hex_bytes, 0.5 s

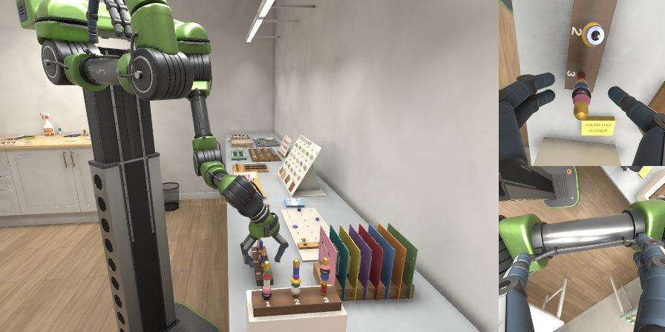R -337 -123 734, 0 100 0, 79 0 -61, 126, tips 0 -75 146, 12 74 147, -12 74 147. L 37 509 747, 0 100 0, 99 0 16, 64, tips 0 41 140, 12 -40 141, -12 -40 141. Base. Camera 1437, 0 27 96, 100 1 0

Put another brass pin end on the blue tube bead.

7FA7F17FE800800800000800800800800800800800800800A6AA9F5E38077FF9AFBE580072577B8008DF77F8008D8784800800800
